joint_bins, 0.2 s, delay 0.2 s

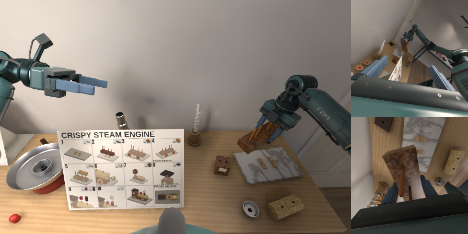R joints 51 43 -38 72 -114 99 75, 533 -351 978, 0 16 -99, -87 -49 -8, 54. L joints 44 41 -13 88 -61 89 -31, 491 199 1212, 3 -96 -27, -91 -14 39, 110. Torso joints 496. Base. Head -1 41. Camera 114 -2 1431, 75 -1 -66, -2 -100 0

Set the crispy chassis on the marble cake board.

125 125 129 96 126 112 128 112 128 128 128 128 128 128 128 255 128 128 128 128 128 128
